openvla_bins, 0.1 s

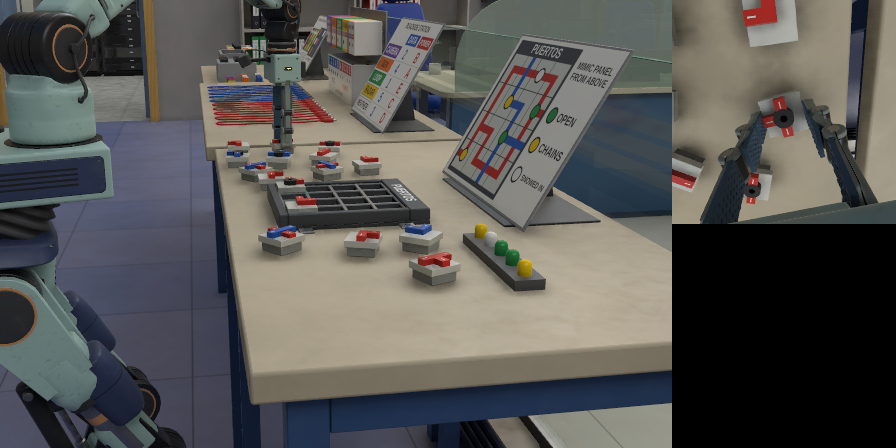R -120 -200 1903, 0 96 27, -33 -25 91, 46. Base. Camera 1217, 0 -96 -27

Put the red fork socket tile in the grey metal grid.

128 127 128 128 128 128 64 128 128 128
